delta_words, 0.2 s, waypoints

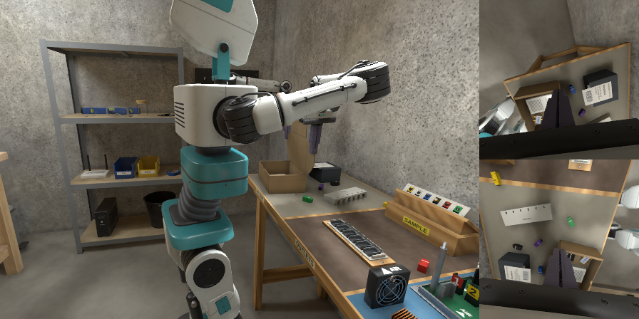R 301 215 958, 3 98 18, -98 6 -19, 2. L 260 217 1290, 9 98 -16, 99 -7 9, 2. Base. Camera 422, 0 26 97, 100 -2 0

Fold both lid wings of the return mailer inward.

R right 11 near 6 tipnear 1 cw 7 tipleft 6 close 2 L left 8 down 1 near 8 tipnear 1 ccw 4 tipleft 5 close 2 B500500500
